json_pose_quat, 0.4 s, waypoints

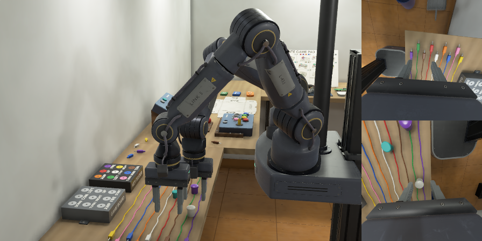R 360 224 63, 0 0 -100, -100 0 0, 46. L 400 410 117, 0 -1 -100, 100 0 0, 50. Base. Camera 175 1366 640, 18 -94 -28, -98 -19 -2
{"right": {"position": [0.360, 0.224, 0.063], "rotation": [0.001, 0.707, -0.707, 0.000], "gripper": 0.046}, "left": {"position": [0.400, 0.410, 0.117], "rotation": [0.002, 0.706, 0.708, -0.002], "gripper": 0.050}, "base": [0.000, 0.000, 0.000]}

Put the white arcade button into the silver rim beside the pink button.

{"left": {"position": [0.399, 0.410, 0.117]}, "base": [0.003, 0.022, 0.000]}
